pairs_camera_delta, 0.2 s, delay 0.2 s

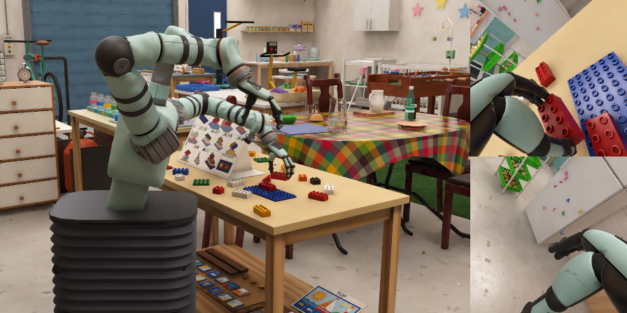R 65 -85 1452, 0 98 21, 93 8 -36, 81, tips 13 -10 103, 18 89 104, 3 90 105. L 162 62 2074, 1 98 22, -80 -12 59, 58, tips 13 -7 104, 18 -78 105, 3 -79 105. Base. Camera 563, 0 -98 -21

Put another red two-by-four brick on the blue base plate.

R: position x=+0 y=+0 z=+0 rotation rx=+0.0 ry=+0.0 rz=-0.1 thumb thumb_x=+0 thumb_y=+0 thumb_z=+0 index index_x=+0 index_y=+0 index_z=+0 | L: position x=-67 y=+8 z=-15 rotation rx=+0.1 ry=+15.6 rz=+3.9 grip=-15 thumb thumb_x=+1 thumb_y=-21 thumb_z=-2 index index_x=+0 index_y=+13 index_z=+0 middle middle_x=+0 middle_y=+6 middle_z=+0 | base forward=+0 left=+0 turn_left=+0.0
